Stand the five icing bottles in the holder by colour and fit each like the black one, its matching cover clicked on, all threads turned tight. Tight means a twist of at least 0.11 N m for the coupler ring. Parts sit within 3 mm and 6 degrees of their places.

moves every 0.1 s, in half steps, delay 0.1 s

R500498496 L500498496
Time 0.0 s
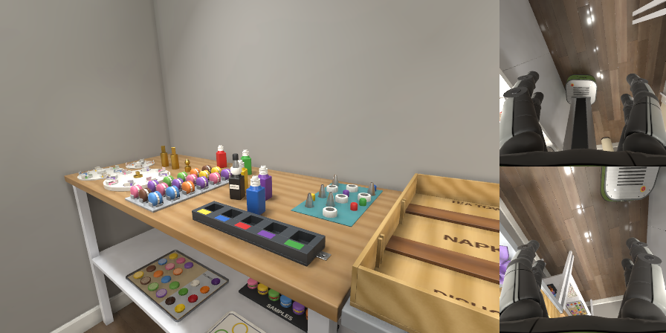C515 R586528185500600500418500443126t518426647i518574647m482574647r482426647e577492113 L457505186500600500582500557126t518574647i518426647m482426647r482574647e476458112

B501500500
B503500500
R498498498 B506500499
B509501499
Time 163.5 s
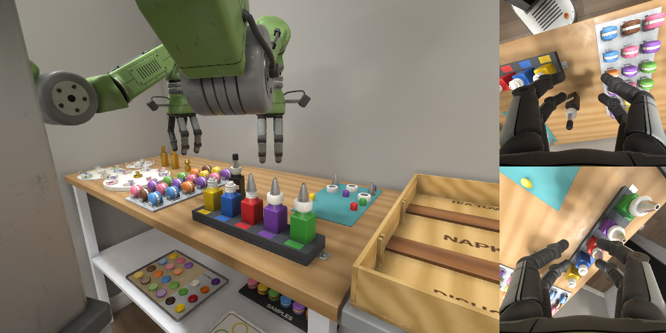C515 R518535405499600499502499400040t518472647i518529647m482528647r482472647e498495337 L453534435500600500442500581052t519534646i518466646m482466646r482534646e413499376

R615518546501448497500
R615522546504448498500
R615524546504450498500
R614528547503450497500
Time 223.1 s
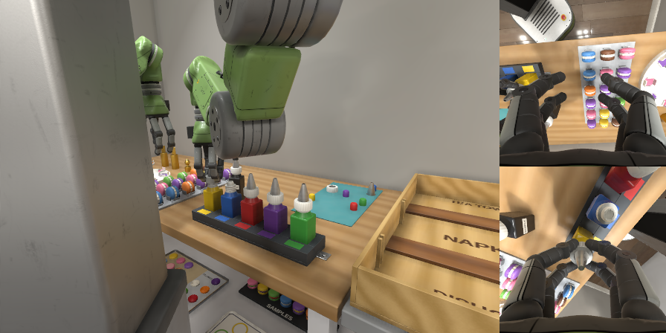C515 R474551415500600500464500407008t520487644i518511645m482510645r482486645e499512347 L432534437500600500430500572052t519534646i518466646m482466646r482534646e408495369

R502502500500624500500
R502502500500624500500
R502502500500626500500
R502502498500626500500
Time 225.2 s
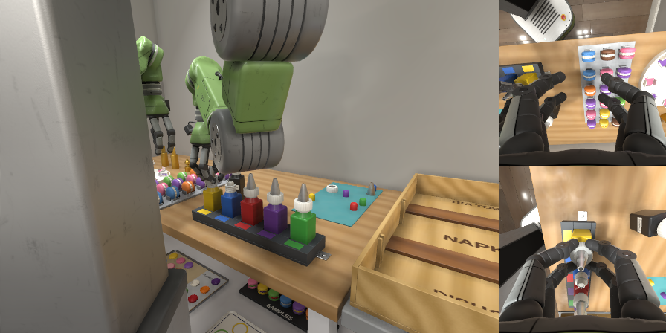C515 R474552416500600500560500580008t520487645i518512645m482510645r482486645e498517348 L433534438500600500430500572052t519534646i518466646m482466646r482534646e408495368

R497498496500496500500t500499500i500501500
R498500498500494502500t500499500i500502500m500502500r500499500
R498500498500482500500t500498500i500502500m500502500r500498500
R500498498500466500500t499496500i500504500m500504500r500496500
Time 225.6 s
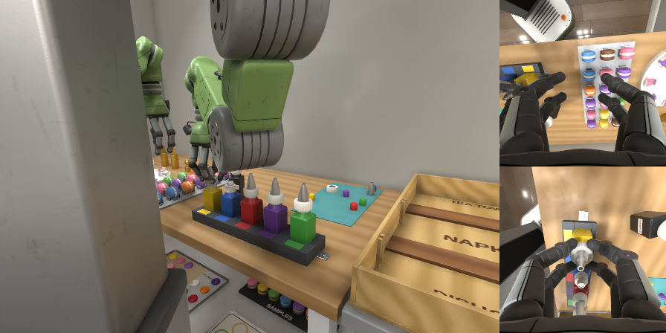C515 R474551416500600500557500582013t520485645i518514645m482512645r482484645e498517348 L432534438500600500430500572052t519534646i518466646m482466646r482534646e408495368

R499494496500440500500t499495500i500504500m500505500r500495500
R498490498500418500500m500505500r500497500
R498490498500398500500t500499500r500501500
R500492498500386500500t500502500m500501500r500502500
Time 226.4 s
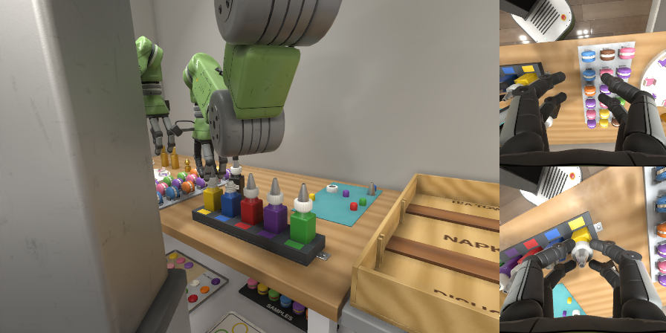C515 R473549416500600499435501576019t520482645i518517645m482517645r482481645e499509347 L432534438500600500430500572052t519534646i518466646m482466646r482534646e408495368

R500500498502380500500t500498501i500503501m500503501r500499501
R500500498502380500500m500504501r500498501
R500498498500380500500t499497501i500503501m500504501
R500498498500378500500t499497501m500503501r500498501
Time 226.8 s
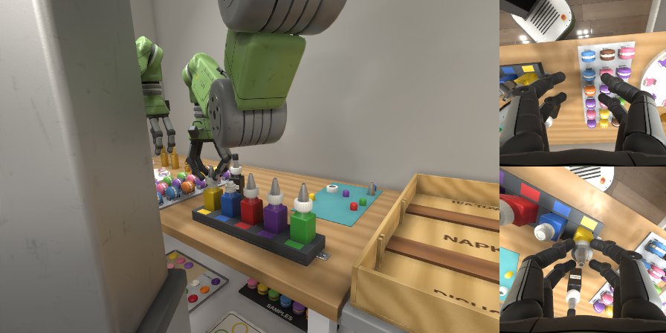C515 R473550416500600500400500500023t520481646i518520646m482519646r482480646e499506346 L432534438500600500430500572052t519534646i518466646m482466646r482534646e408495368

R500500498500378500500i500502500
R500500498502378500500i500502500m500502500r500498500
R500498498502378500500t500499500m500502500
R499498496500380500500r500499500
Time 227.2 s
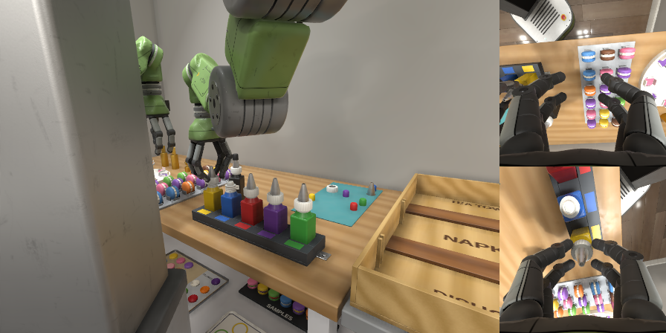C515 R473550416500600500436500424027t519479647i518522646m482521646r482478647e500502345 L432534438500600500430500572052t519534646i518466646m482466646r482534646e408495368

R500500498500380500500
R500500498500378500500
R502500498502378500500
R500498498502378500500e502492498
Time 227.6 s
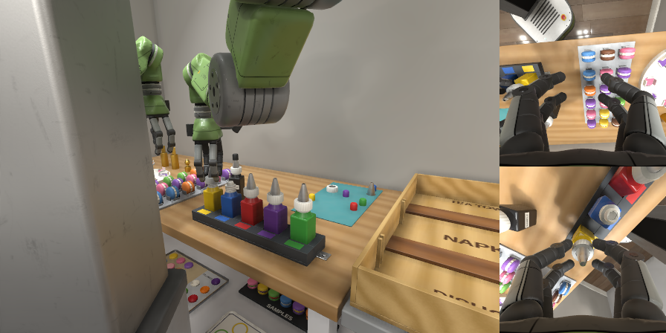C515 R473550416500600500516500401028t519478646i518522646m482523646r482478647e500498344 L432534438500600500430500572052t519534646i518466646m482466646r482534646e408495368

R500498498500380500500
R500498498500380500500e500500502
R502500498500378500500e500502500
R500500498502378500500e500502500
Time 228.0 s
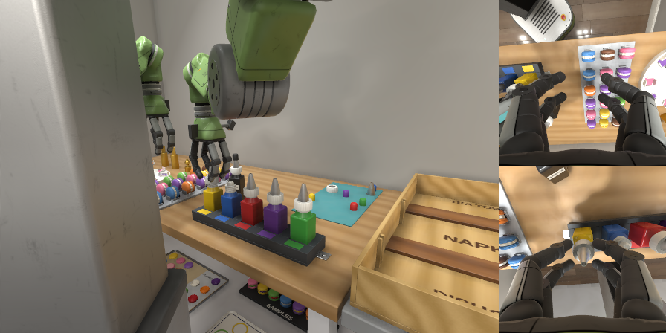C515 R473550416499600500585500448028t519478646i518522646m482523646r482478647e500498344 L432534438500600500430500572052t519534646i518466646m482466646r482534646e408496368

R500500498502378500500e500498500
R500506498500378500500e500500500
R500510498500378500500
R500510498500386500500
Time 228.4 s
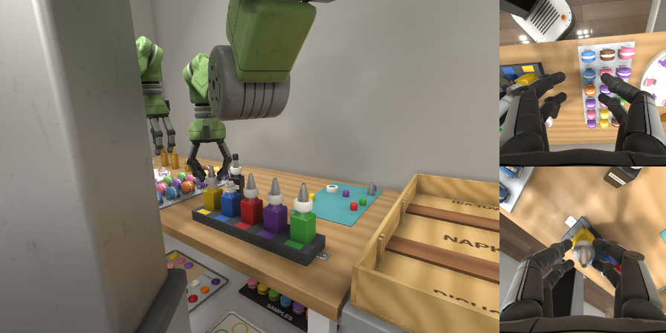C515 R473550416500600500595500531028t519478646i518522646m482523646r482478647e500497344 L432534438500600500430500572052t519534646i518466646m482466646r482534646e408496368

R500506498500426500500
hold
hold
Re500516498
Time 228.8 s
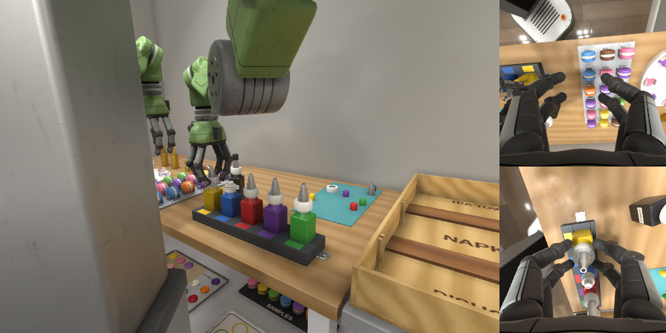C515 R473552416500600499573501569028t519478646i518522646m482523646r482478647e500496344 L432534438500600500430500572052t519534646i518466646m482466646r482534646e408496368

hold
hold
R500498498t500502500i500497500m500498500r500503500e502508498
R502498498500502500500t500505500i500495500m500496500r500505500e500510500 Le500498500
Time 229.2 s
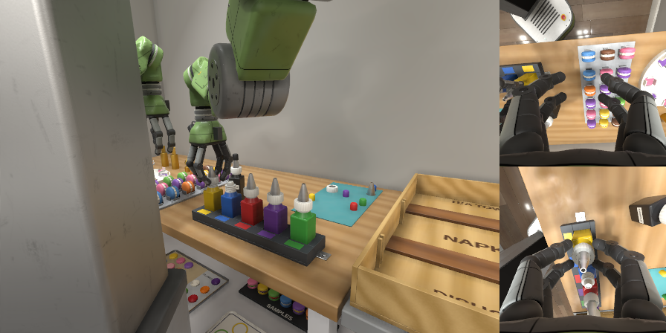C515 R473552416500600499573501568028t519478646i518522646m482523646r482478647e500497344 L432534438500600500430500572052t519534646i518466646m482466646r482534646e408496368

R502498498500508500500r500505500
R500498498502514500500t500505500i500495500m500496500r500505500
R500498498502532500500t500505500i500495500m500496500r500505500
R501500496500552500500i500495500m500496500r500505500
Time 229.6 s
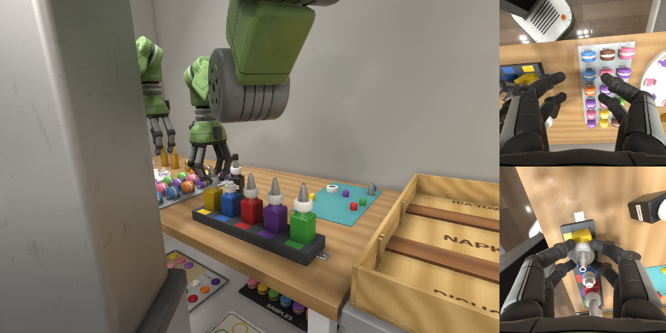C515 R474551416500600500578500563017t519484646i518517647m482519646r482483647e500499344 L432534438500600500430500572052t519534646i518466646m482466646r482534646e408495368

R502500498500580500500t500502500i500499500m500496500r500500499
R500500498500602500500t500507497i500489496m500489496r500511496
R500500498500614500500t500516493i500478489m500478490r500523489
R500500498500618500500t500522489i500469483m500470484r500532483
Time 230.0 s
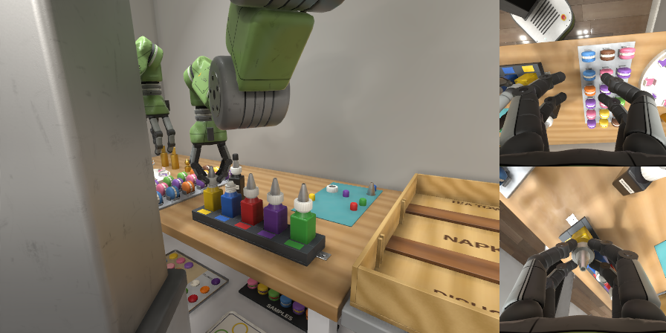C515 R474551416500600500600500507012t519486646i518514646m482516646r482485646e500502344 L432534438500600500430500572052t519534646i518466646m482466646r482534646e408495368

R500498498500618500500
R500498498500618500500
R500498498500616500500
R500498498500616500500t498516491
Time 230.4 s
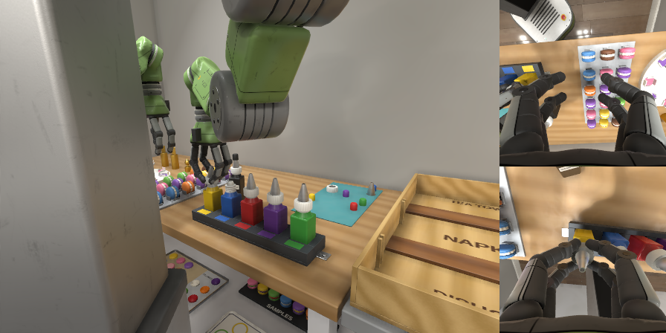C515 R474552415500600500572500431005t520491645i518512645m482514645r482487646e500507345 L432534438500600500430500572052t519534646i518466646m482466646r482534646e408495368

R500498498500616500500
R500500498500618500500
R500500498500618500500
R500500498498618500500
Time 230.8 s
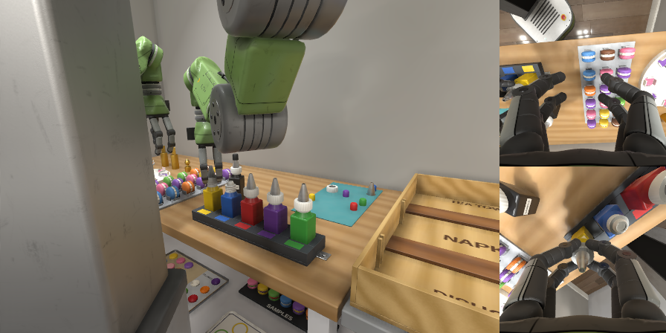C515 R474552415500600500497500400005t520491644i518512645m482514645r482487646e499511346 L432534438500600500430500572052t519534646i518466646m482466646r482534646e408495368

R500498498498616500500e499504506
R500498498500616500500
R500498498500618500500e500500500
R500500498500618500500e500500500
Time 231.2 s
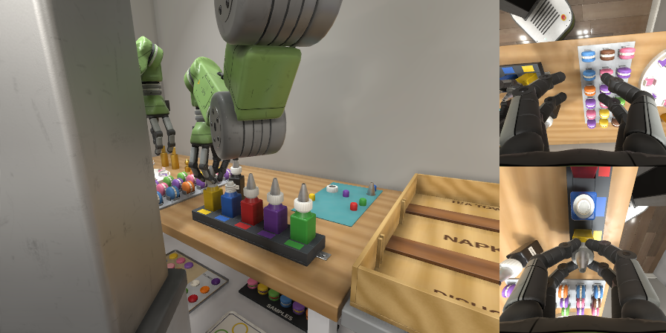C515 R474552416500600500424500435005t520491644i518512645m482514645r482487646e499512347 L432534438500600500430500572052t519534646i518466646m482466646r482534646e408495368

R502500498500618500500e500496500
R500500498500618500500
R500498498500618500500e500502502
R500498498500618500500e500498500
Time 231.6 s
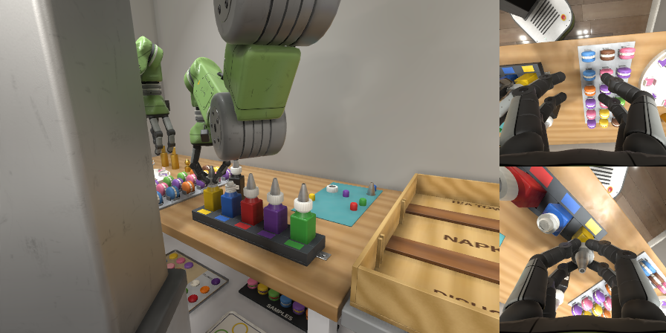C515 R474552416500600500401500512005t520491644i518512645m482514645r482487646e499513347 L432534438500600500430500572052t519534646i518466646m482466646r482534646e408495368

R500500498500616500500e500498500
R500500498500616500500e500502500
R500498498500618502500e500502500
R500498498500618502500e500502500
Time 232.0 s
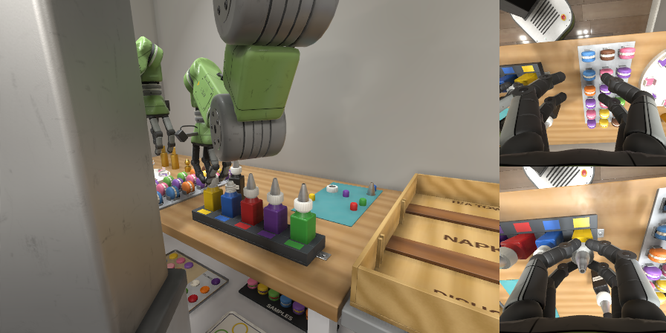C515 R474552416500600500442500582005t520491644i518512645m482514645r482487646e499512347 L432534438500600500430500572052t519534646i518466646m482466646r482534646e408495368

R502498498500618500500
R500498498500616500500
R500498498500618500500e499514506
R500500498500610500500
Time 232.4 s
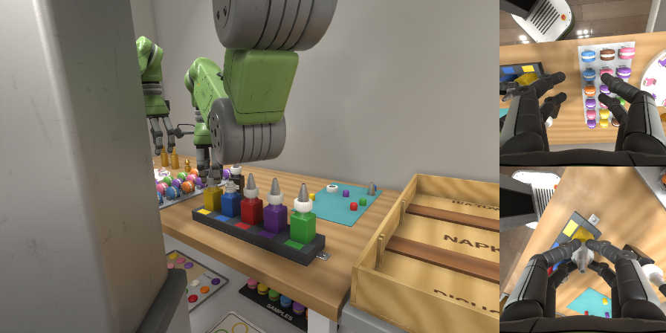C515 R474552416500600500522500598005t520491644i518512645m482514645r482487646e499515347 L432534438500600500430500572052t519534646i518466646m482466646r482534646e408495368

R500498498500570500500
R500498498500528500500
hold
hold
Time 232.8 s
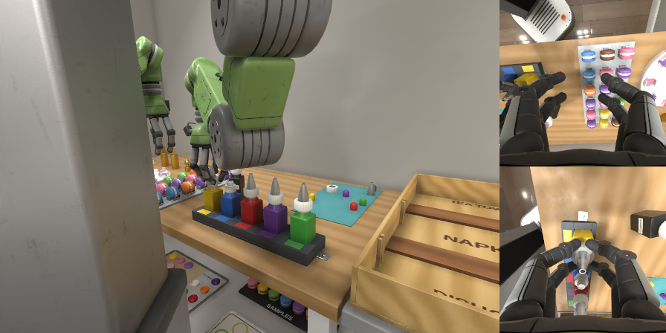C515 R474552416500600500560500580005t520491644i518512645m482514645r482487646e499516348 L432534438500600500430500572052t519534646i518466646m482466646r482534646e408495368

R500498498i500473485r500529484
R500498498500498502500t499509495i500481491m500481491r500521490
R500498498500496502500t499497500i500497498m500496498r500505497
R500498498500492500500t499488502i500509501m500507501r500492501
R500498498500482500500t499487502i500512502m500509502r500491501
